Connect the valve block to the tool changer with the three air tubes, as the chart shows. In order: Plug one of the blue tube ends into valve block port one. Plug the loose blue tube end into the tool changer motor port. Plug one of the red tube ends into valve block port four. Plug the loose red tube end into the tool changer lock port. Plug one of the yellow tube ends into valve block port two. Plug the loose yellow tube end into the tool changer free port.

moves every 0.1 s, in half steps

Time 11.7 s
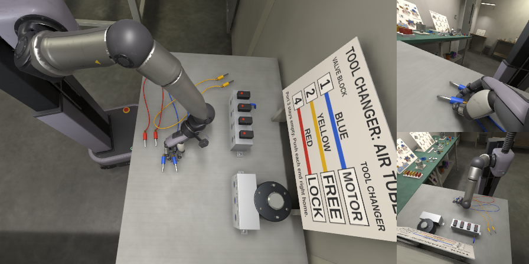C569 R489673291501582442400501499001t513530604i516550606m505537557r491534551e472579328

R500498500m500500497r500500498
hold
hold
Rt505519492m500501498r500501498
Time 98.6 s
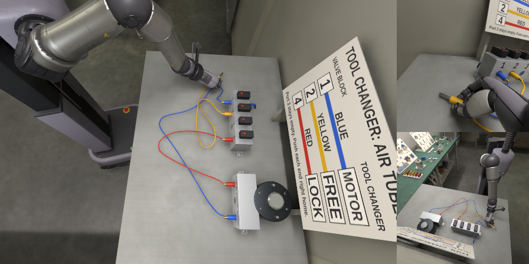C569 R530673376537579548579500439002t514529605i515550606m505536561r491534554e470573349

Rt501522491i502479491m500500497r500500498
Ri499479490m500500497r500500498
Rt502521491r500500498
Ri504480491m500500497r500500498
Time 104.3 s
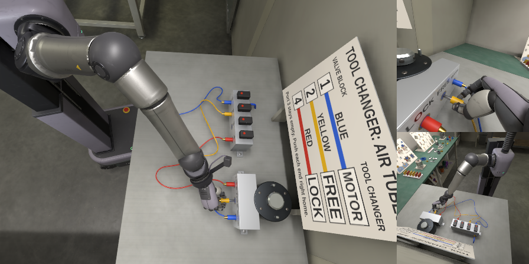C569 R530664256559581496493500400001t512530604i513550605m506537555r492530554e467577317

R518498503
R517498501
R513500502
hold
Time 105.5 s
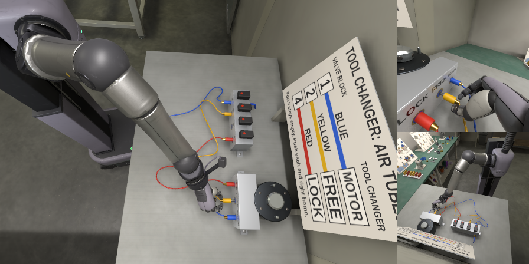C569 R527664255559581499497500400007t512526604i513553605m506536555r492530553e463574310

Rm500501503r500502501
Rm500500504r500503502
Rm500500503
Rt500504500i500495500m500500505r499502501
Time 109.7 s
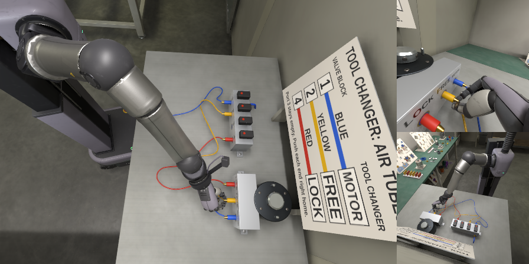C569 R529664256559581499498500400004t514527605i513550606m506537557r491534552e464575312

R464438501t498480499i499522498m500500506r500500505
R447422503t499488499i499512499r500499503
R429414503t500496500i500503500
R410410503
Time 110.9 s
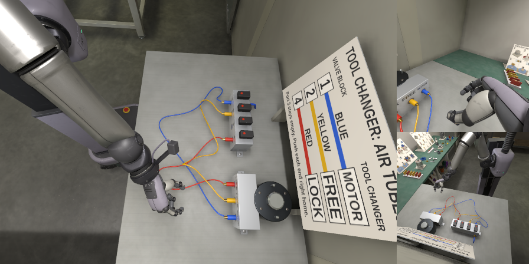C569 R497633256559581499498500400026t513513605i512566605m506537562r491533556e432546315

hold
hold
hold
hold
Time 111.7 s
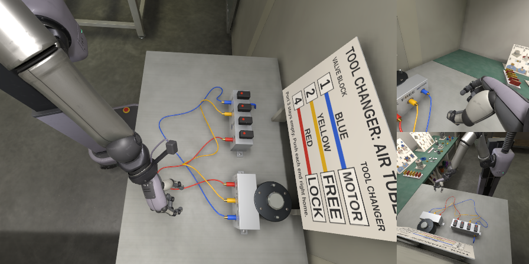C569 R496633256559581499498500400026t513513605i512566605m506537562r491533556e432546316

done
